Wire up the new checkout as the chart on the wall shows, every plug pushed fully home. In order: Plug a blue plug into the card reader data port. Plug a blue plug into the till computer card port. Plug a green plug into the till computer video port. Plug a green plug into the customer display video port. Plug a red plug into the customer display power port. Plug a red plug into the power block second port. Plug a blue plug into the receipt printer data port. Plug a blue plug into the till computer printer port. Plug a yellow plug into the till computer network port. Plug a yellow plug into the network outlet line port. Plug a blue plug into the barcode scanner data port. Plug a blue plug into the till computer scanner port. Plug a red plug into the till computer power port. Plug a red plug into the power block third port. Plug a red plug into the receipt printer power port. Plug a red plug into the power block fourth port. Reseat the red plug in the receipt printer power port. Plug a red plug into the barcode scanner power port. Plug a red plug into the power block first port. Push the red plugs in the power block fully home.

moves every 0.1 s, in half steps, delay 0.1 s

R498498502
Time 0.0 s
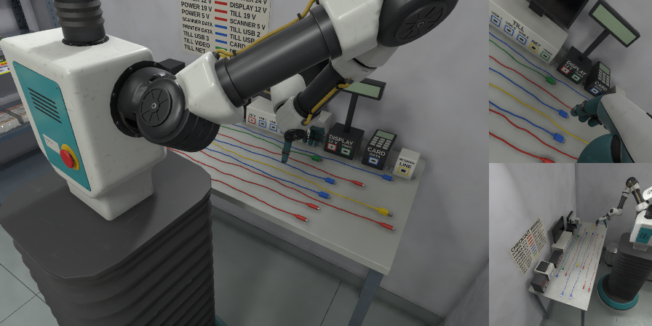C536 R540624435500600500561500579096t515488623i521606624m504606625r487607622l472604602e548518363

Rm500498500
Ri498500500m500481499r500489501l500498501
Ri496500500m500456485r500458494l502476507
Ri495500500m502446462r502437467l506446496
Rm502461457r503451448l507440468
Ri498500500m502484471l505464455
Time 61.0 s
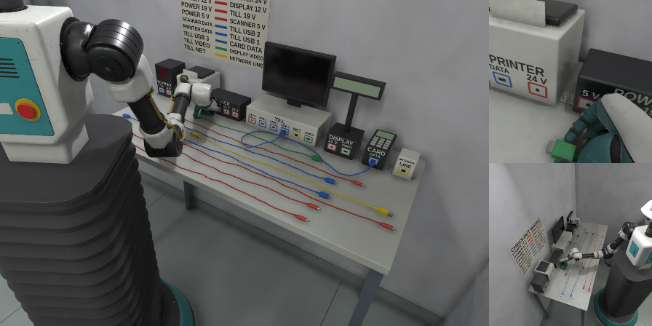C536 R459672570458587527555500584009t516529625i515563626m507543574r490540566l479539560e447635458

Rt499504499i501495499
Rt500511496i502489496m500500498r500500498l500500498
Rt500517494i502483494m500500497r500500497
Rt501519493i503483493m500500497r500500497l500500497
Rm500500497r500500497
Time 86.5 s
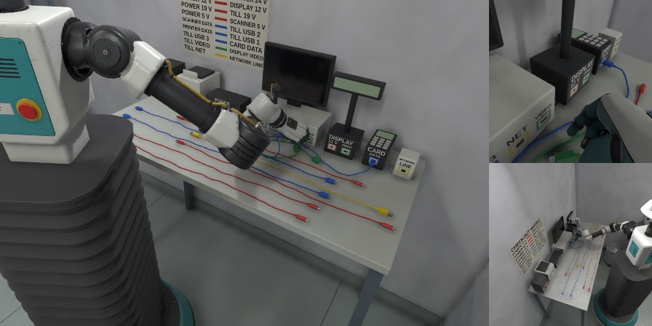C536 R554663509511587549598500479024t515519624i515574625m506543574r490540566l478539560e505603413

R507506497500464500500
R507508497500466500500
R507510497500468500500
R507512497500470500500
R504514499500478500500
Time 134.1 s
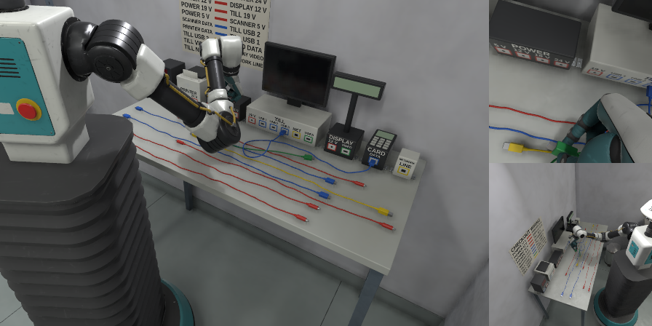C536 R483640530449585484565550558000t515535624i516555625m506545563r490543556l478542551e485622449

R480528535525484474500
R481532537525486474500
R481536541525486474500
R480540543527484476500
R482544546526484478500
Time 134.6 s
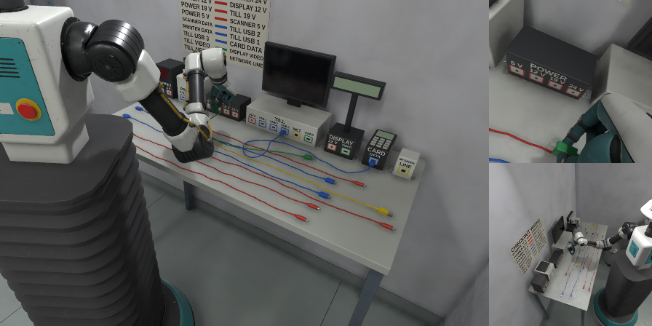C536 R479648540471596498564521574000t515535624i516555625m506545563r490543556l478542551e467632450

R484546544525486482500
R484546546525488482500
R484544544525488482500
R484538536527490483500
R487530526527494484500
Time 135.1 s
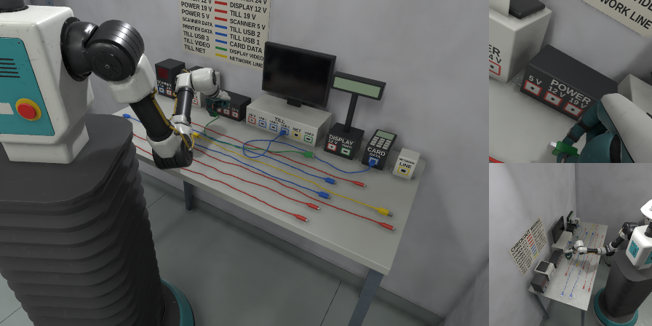C536 R476660552487598516554493584000t515535624i516555625m506545563r490543556l478542551e454637448

R487526518527496484500
R487522514529498483500
R488518508532500481500
R489516504532500481500
R487514502529500483500
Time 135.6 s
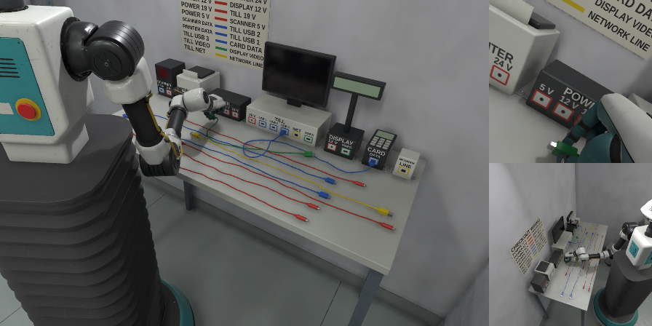C536 R474667558501592539548465580000t515535624i516555625m506545563r490543556l478542551e446640442

R491510503527500484500
R489510504524500488500
R491506503516498493500
hold
R498496500
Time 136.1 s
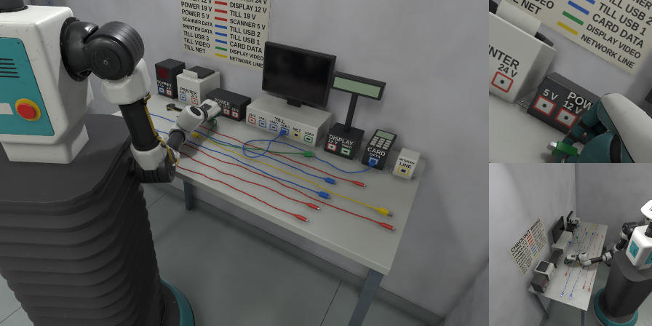C536 R472670560511581557543444571000t515535624i516555625m506545563r490543556l478542551e444641437

hold
hold
hold
hold
hold
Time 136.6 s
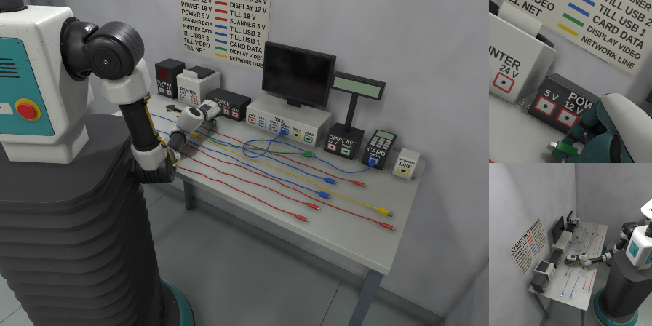C536 R472670560511581558542443571000t515535624i516555625m506545563r490543556l478542551e445641436

hold
hold
hold
hold
hold
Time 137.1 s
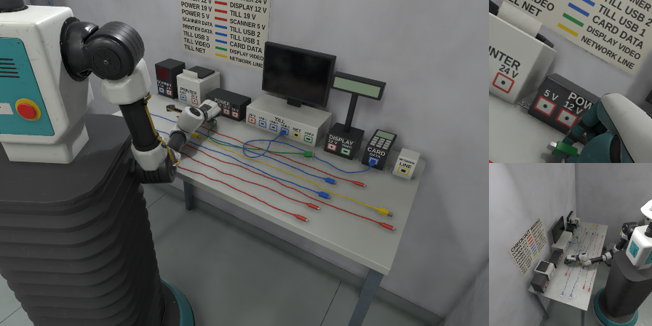C536 R472670560511581558542443571000t515535624i516555625m506545563r490543556l478542551e445641436

hold
hold
hold
hold
hold
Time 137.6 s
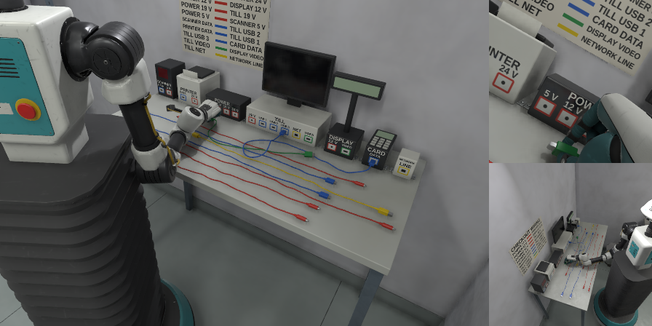C536 R472670560511581558542443571000t515535624i516555625m506545563r490543556l478542551e445641436

R504494501491502505500t503520493i504479491
R506494501480502511500t502518494i503481492
R502496502473500516500t502516495i503483493
R500500502469498517500t502514495i500483493
R501496504468498519500t505513496i498484493
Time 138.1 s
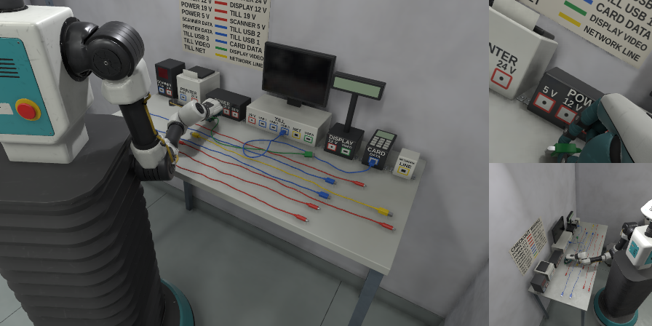C536 R473670560504588546547457577000t513536624i519555626m506545563r490543556l478542551e444641441

R504496503466500518500i503485495
R504496503466500518500t504513496
R504496503466500518500
R504498503468500519500i501486494
R504500501471500515500
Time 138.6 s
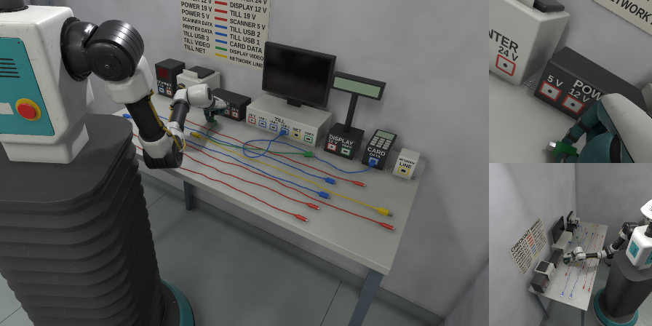C536 R473670560488597520551489585000t516535624i517555626m506545563r490543556l478542551e449637453

R502500500480500511500t501507498i501492497
R500498500489500506500t500501500i501499500
Rt500498500i501502500
Rt500496500i501504500
R498496498t500495500i500507500m500500502r500499502l500499501
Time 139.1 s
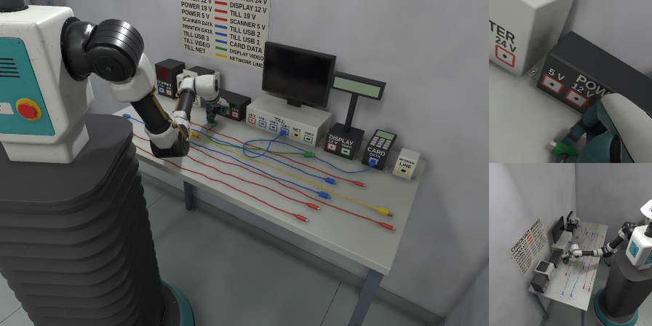C536 R474671560481598507551504586003t516533624i517557626m506545563r490543556l478542551e451634458

Ri499506500m500498504r500497503l501498503
Rt500501500i499503500m500499508r500497504l501498506
Rm500500504r500499506
R500496498506500503500i499499499m500500502
R501496496516500513500m500500502r500501503l500500502
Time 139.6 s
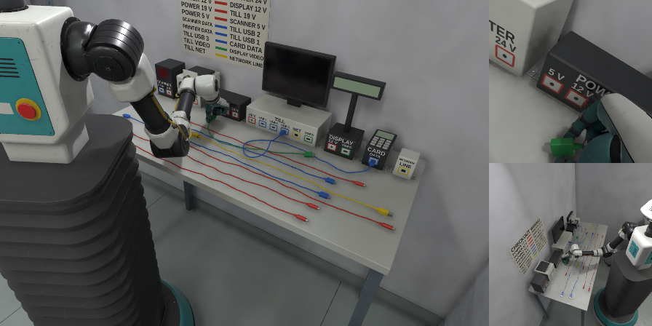C536 R474671560481598507551503586008t516530624i516563626m506544569r490540561l479540556e451634458

R503496492525500521500r500500502l500500502
R504496491528500523500m500500502r500500502
R503494492525500519500m500500502
R501496496514500511500m500500502
Rm500500502
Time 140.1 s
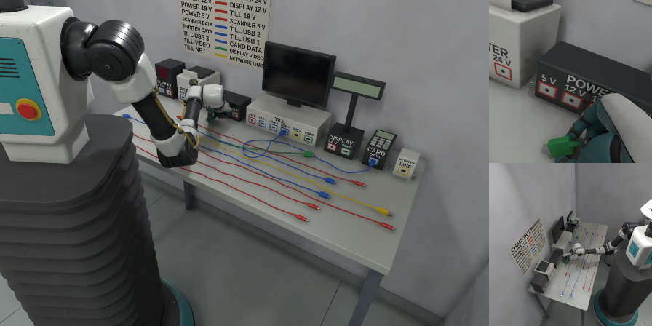C536 R474671559467591525551495586007t516531624i515562625m507544572r490540565l479540559e458636448

hold
Rt499505500i500497500
hold
R498496498t500505500i501496500
Rt500505500i500496500
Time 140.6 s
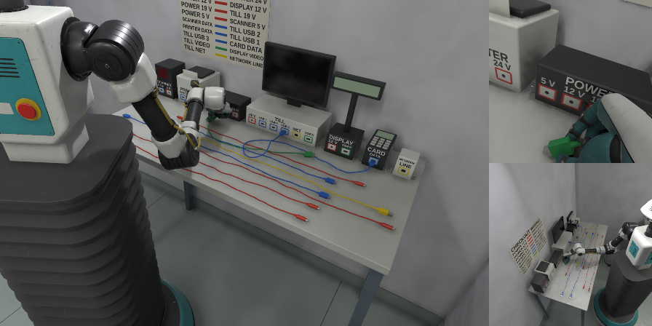C536 R474670559466590527551494586003t515534625i515561625m507544574r490540566l479540559e459636447

Rt500503499i500498499
Rt501508497i501493497m500500498r500500498l500500499
Rt502512495i502489496m500500497r500500497l501500497
Rm500500497r500500497
Rt501512496m500500497r500500497l501501498
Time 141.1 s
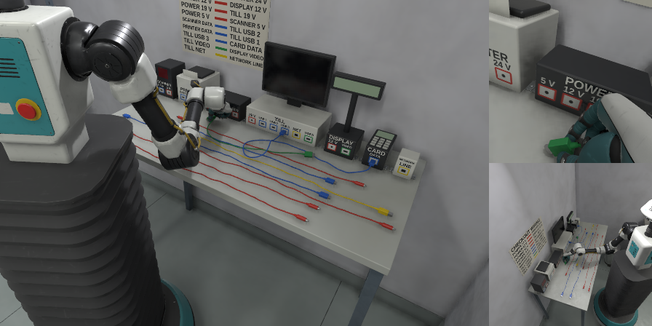C536 R474670559466590527551494586000t515537624i516558625m507544571r490540563l479540557e459636447

Rm500500497r500500497l500500498
Rm500500497r500500497l500500498
Rm500500497r500500497l500500498
hold
Rm500500497r500501498l500501498
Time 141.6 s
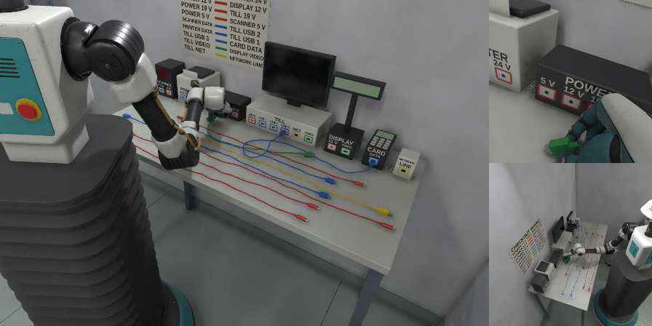C536 R474670559466590527551494586000t515537624i516558625m507544567r490540559l479540554e459636447

R496496499497500493500
R492492501491500480500m500500497r500501498l500501498
R487488504489500470500
R485486503486500465500
R487490502487500471500t501506498i501494498m500501500
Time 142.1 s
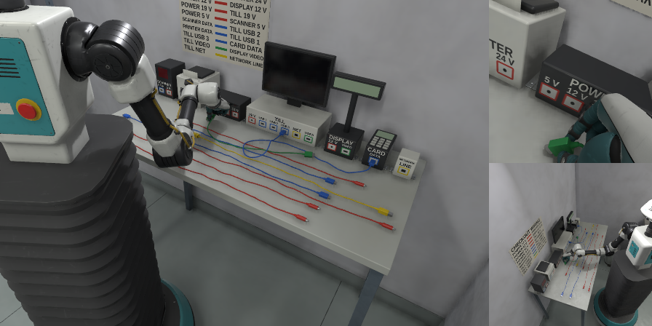C536 R473669560479595522550492586000t515537624i516558625m507544563r490541557l478541551e454637450

R494492501493500484500t500501500i500499500m500500501r500500501l500500501
R498496500t500498500i500502500
Rt500496500i499504500
Rt500490500i499510500m500500502r500500502l500499501
Rt500488500i499511500r500499504l501498503
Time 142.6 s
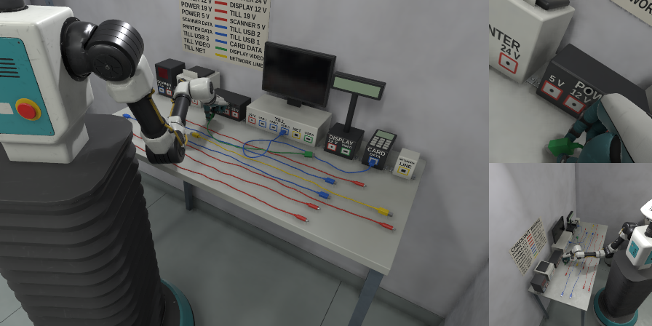C536 R473669560489598517549491587007t515531624i515564625m507544565r491541558l478541552e449637453

Ri500507500m499499507l500499502
Rm499499507l501498503
Rm500500506r500500502l501498503
hold
Rm500501502r499500502l500500502
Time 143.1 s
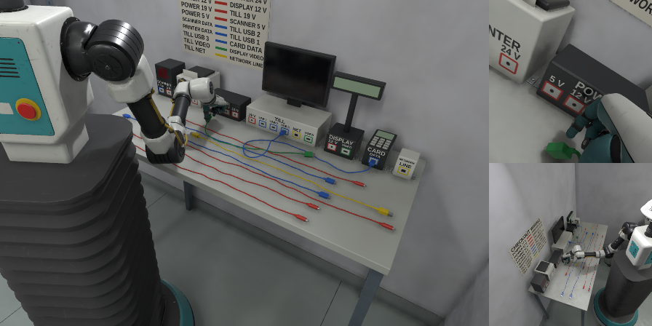C536 R473669560489598517549491587019t514523624i515571625m506543573r491540562l479538557e449637453

Rr499500502
Rr500500502
Rr500500502l500501501
hold
R498494498i500501500r500500501l500501501
R498480498
R498462498
R498450500
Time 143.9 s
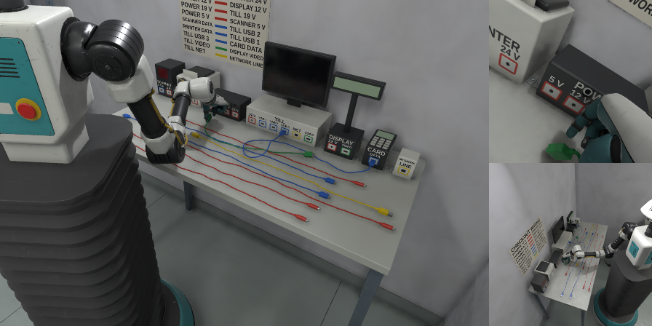C536 R473667560489598517549491587020t514522624i515572625m506544574r490540566l479539559e449637453

R498448500500504502500
R498454498497514506500
R499462496494526509500
R499476496494532513500
R498484498493534515500
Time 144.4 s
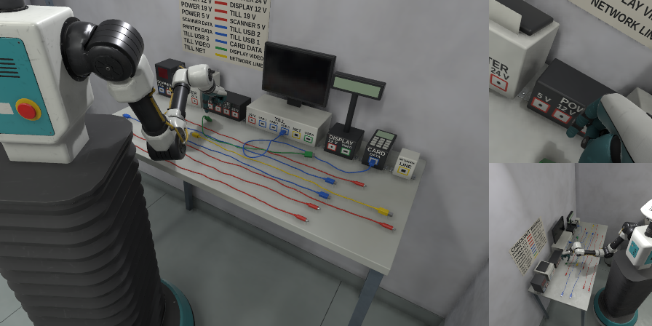C536 R473656559486598516560495580020t514522624i515572625m506544574r490540566l479539559e448635458

R501492496491536515500
R501492496491536515500
R499494494491536515500
R499492496493536515500
R499492496493536515500
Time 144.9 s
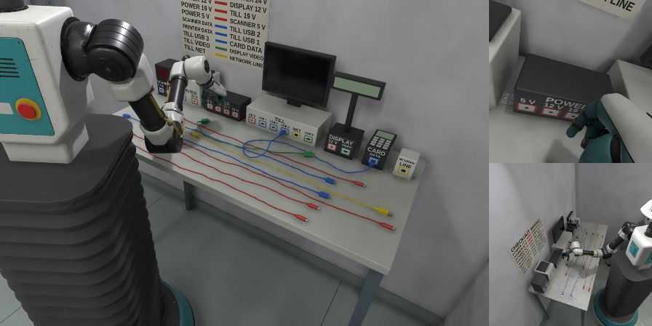C536 R473655558477596516581510557020t514522624i515572625m506544574r490540566l479539559e446633463

R501492494491536515500
R501492494491536515500
R499494494491536515500
R499494494493536515500
R499494494493536515500
